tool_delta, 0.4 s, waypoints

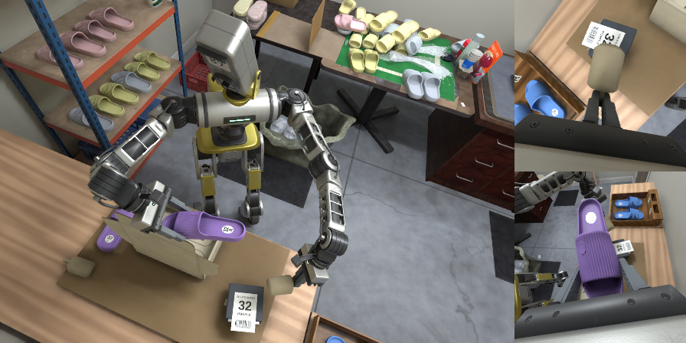R -109 705 305, 70 71 -11, -11 -4 -99, 66. L 228 919 225, -31 91 -28, -13 25 96, 7. Base. Camera 1912, 9 82 56, 99 -11 0

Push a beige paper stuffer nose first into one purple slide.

R486446649506491495498 L507504503495501489493 B500500500
